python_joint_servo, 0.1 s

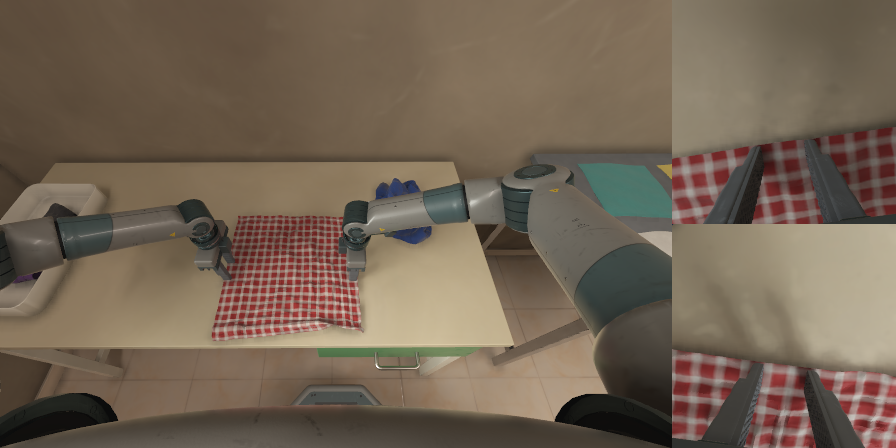R joints 65 18 -110 89 -116 64 -7, 521 -50 820, 0 0 -100, -100 1 0, 44. L joints 55 49 -94 95 -118 63 -37, 523 326 819, 0 0 -100, 100 0 0, 44. Torso joints 909. Base. Head 0 55. Camera 129 2 1623, 57 0 -82, 0 -100 0
right.servo_j([1.142, 0.311, -1.920, 1.561, -2.030, 1.116, -0.129])
right.gripper.move(0.044)
left.servo_j([0.959, 0.858, -1.634, 1.650, -2.057, 1.095, -0.648])
left.gripper.move(0.044)
torso.move(0.909)
base.move(0.000, 0.000, 0.000)
head.move(0.001, 0.959)

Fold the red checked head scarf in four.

right.servo_j([1.137, 0.309, -1.921, 1.554, -2.032, 1.113, -0.131])
left.servo_j([0.956, 0.855, -1.634, 1.645, -2.059, 1.092, -0.649])
head.move(0.004, 0.958)
